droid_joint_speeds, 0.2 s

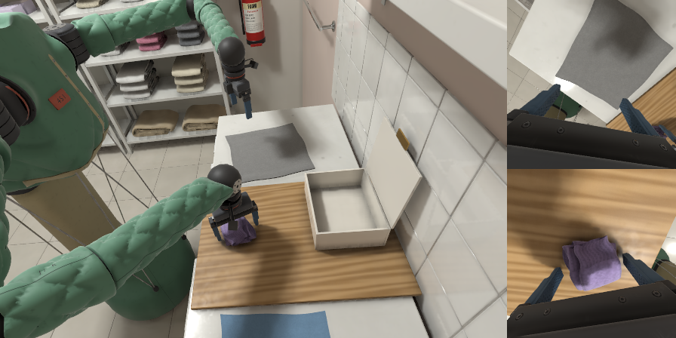R joints 84 63 -104 117 -103 73 125, 652 -339 26, 1 0 -100, -94 -35 -1, 110. L joints 90 39 -94 114 -92 87 -78, 689 76 185, 0 0 -100, 45 -89 0, 110. Torso joints 741. Camera 767 -846 750, -5 72 -69, 99 -4 -12

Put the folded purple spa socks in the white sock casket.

[-0.07, -0.02, -0.01, -0.05, -0.04, -0.05, -0.02, 0.37, 0.00, 0.00, 0.00, 0.00, 0.00, 0.00, 0.00, 0.00, 0.000]
